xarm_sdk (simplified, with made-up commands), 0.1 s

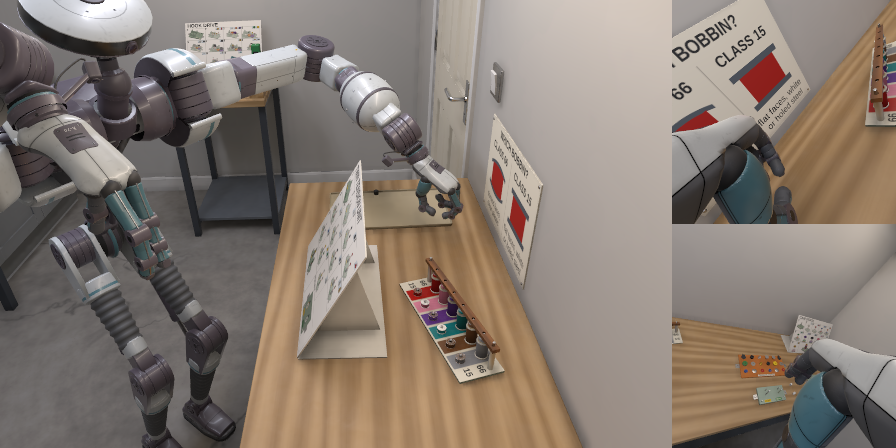R 637 -292 1269, 0 1 -100, 100 0 0, 119, tips 21 -14 152, 30 130 154, 6 130 155. L 629 574 873, 4 1 -100, -98 -18 -4, 6, tips 24 -39 133, 26 -77 136, 9 -54 92. Base. Camera 1231 -547 1643, -56 64 -53, 77 64 -4
right.set_servo_cartesian([636.7, -291.5, 1269.3, 179.9, -0.3, 90.0])
right.set_gripper_position(850)
right.move_thumb(21.3, -13.6, 151.9)
right.move_index(30.0, 129.6, 153.6)
right.move_middle(5.7, 130.3, 154.5)
left.set_servo_cartesian([629.3, 573.6, 873.1, -177.6, 0.4, -79.6])
left.set_gripper_position(46)
left.move_thumb(24.1, -38.7, 132.9)
left.move_index(26.2, -77.4, 135.7)
left.move_middle(8.8, -53.8, 92.3)
base.move(0.0, 0.0, 0.0)

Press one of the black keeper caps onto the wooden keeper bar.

right.set_servo_cartesian([636.6, -291.6, 1269.4, 179.9, -0.3, 90.0])
right.move_index(30.0, 129.5, 153.6)
right.move_middle(5.7, 130.2, 154.5)
left.set_servo_cartesian([591.3, 596.7, 870.1, -177.4, -0.1, -85.1])
left.move_thumb(24.0, -38.8, 132.9)
left.move_index(26.0, -77.4, 135.6)
left.move_middle(8.8, -53.9, 92.5)
base.move(0.1, 0.0, 0.0)
